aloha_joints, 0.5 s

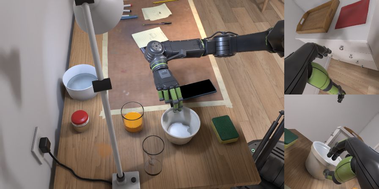R joints -18 49 43 84 123 -91 -79, 330 -462 78, 34 51 -79, 45 65 61, 31, tips 15 24 124, 24 70 125, 6 70 126, -10 41 66, -21 39 59. L joints 123 11 -90 86 86 -89 75, 490 -35 352, 0 0 -100, -100 0 0, 96, tips 15 12 123, 21 -106 124, 4 -106 125, -13 -107 122, -28 -104 102. Torso joints 317. Camera 842 -156 846, -48 -43 -76, -64 76 -2
[2.143, 0.193, -1.571, 1.499, 1.500, -1.552, 1.309, 1.00, 0.015, 0.012, 0.123, 0.021, -0.106, 0.124, 0.004, -0.106, 0.125, -0.013, -0.107, 0.122, -0.028, -0.104, 0.102, -0.318, 0.847, 0.744, 1.459, 2.144, -1.591, -1.386, 0.32, 0.015, 0.024, 0.124, 0.024, 0.070, 0.125, 0.006, 0.070, 0.126, -0.010, 0.041, 0.066, -0.021, 0.039, 0.059, 0.317]

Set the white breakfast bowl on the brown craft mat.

[2.143, 0.193, -1.571, 1.499, 1.500, -1.552, 1.309, 1.00, 0.015, 0.012, 0.123, 0.021, -0.106, 0.124, 0.004, -0.106, 0.125, -0.013, -0.107, 0.122, -0.028, -0.104, 0.102, -0.305, 0.818, 0.713, 1.427, 2.121, -1.590, -1.439, 0.32, 0.015, 0.024, 0.124, 0.024, 0.070, 0.126, 0.006, 0.070, 0.126, -0.010, 0.041, 0.065, -0.021, 0.039, 0.059, 0.317]
